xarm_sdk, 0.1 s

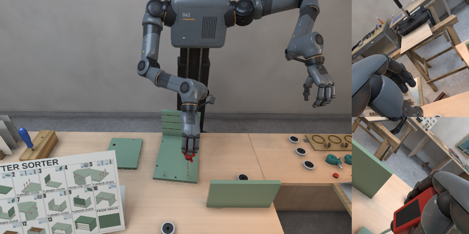R 691 -50 209, 9 -4 -99, 100 0 9, 32, tips -2 22 120, 25 66 124, 6 76 124, -14 65 121. L 555 422 338, 11 3 -99, -96 -26 -11, 36, tips 17 -21 124, 26 -73 125, 6 -73 124, -15 -74 121. Base. Camera 1287 -111 830, -78 0 -62, -1 100 1
right.set_servo_cartesian([691.3, -49.7, 209.4, 174.6, 2.1, 89.7])
right.set_gripper_position(287)
right.move_thumb(-1.9, 21.9, 120.2)
right.move_index(25.3, 66.0, 123.7)
right.move_middle(5.6, 75.5, 124.4)
right.move_ring(-14.2, 65.5, 120.9)
left.set_servo_cartesian([555.2, 421.8, 338.3, -173.6, 0.0, -74.7])
left.set_gripper_position(320)
left.move_thumb(16.7, -20.6, 123.6)
left.move_index(25.9, -73.4, 124.9)
left.move_middle(5.6, -73.1, 124.5)
left.move_ring(-15.0, -73.8, 121.4)
base.move(0.0, 0.0, 0.0)

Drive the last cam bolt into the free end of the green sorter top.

right.set_servo_cartesian([691.7, -49.7, 207.6, 174.6, 2.2, 89.7])
right.set_gripper_position(155)
right.move_thumb(15.1, 65.4, 104.8)
right.move_index(23.3, 42.3, 113.9)
right.move_middle(5.6, 58.4, 118.6)
right.move_ring(-13.3, 62.0, 119.9)
left.set_servo_cartesian([554.8, 421.7, 338.7, -173.6, 0.0, -74.7])
left.move_thumb(16.5, -21.3, 122.9)
left.move_index(26.1, -73.3, 124.9)
left.move_middle(5.6, -73.0, 124.8)
left.move_ring(-15.4, -74.3, 121.3)
